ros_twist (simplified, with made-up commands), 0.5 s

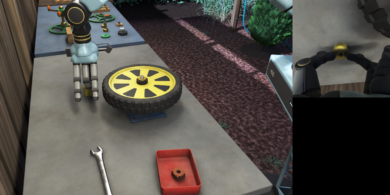R 831 -99 47, -1 0 -100, -24 97 0, 29, tips 0 -28 158, 30 124 158, 0 24 159, -30 124 157. Camera 497 767 563, 10 -83 -54, -99 -12 0

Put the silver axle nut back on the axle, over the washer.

twist: {linear: {x: 0.001, y: 0.002, z: -0.002}, angular: {x: 0.00, y: 0.00, z: 0.00}}
gripper: {position: 0.026}
thumb: {thumb_x: 0.000, thumb_y: -0.005, thumb_z: 0.005}
index: {index_x: 0.000, index_y: 0.007, index_z: -0.005}
middle: {middle_x: 0.000, middle_y: 0.014, middle_z: 0.007}
ring: {ring_x: 0.000, ring_y: 0.009, ring_z: -0.006}
